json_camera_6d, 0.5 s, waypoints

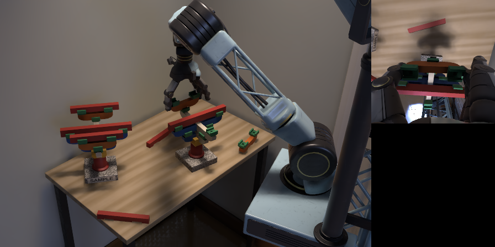R -5 -94 1910, -1 83 56, 81 -32 49, 127, tips 0 -76 176, 30 103 174, 0 74 179, -30 95 176. Camera 1226, 1 -83 -56
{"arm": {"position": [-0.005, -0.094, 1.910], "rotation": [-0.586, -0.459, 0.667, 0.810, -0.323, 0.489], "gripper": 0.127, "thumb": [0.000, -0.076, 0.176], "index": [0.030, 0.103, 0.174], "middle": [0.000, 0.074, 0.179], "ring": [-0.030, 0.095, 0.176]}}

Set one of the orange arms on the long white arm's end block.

{"arm": {"position": [-0.005, -0.088, 1.915], "rotation": [-0.586, -0.460, 0.667, 0.810, -0.324, 0.489], "gripper": 0.111, "thumb": [0.000, -0.051, 0.179], "index": [0.030, 0.108, 0.170], "middle": [0.000, 0.034, 0.179], "ring": [-0.030, 0.095, 0.176]}}
